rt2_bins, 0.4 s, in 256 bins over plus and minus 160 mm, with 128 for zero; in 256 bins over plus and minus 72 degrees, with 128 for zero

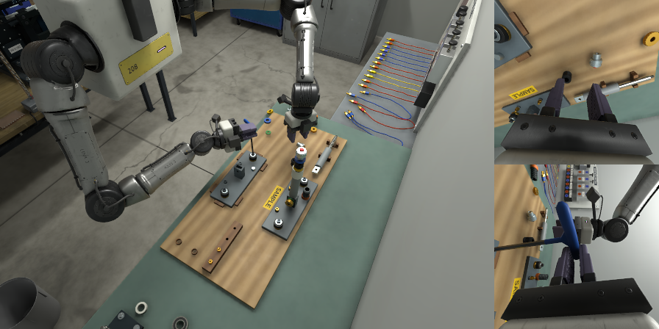R 396 81 185, 62 79 -1, -15 14 98, 13. L 518 194 126, 0 0 -100, 58 81 0, 40. Base. Camera 754 -534 865, -33 54 -77, 86 51 -1

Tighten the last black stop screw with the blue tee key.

0 128 128 127 130 131 128 254 128 128 128 128 128 128 146 128 128 128
